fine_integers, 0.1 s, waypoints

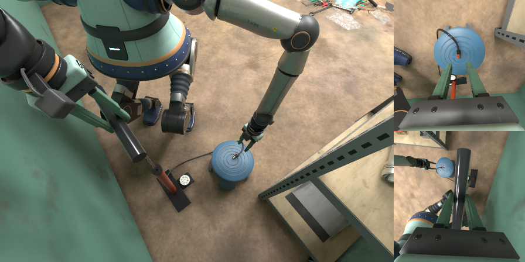R 418 156 800, -11 23 -97, 73 -64 -24, 27. L 196 482 302, 12 -12 -99, 70 72 0, 36. Camera 566 363 1117, -44 -12 -89, -21 98 -3
41758,15568,79985,-26317,-11692,144,2728,19611,48167,30166,11206,27612,-936,3571

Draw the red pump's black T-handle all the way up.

41770,15634,80266,-26268,-11645,98,21,19603,48168,30183,11187,27530,-927,3571
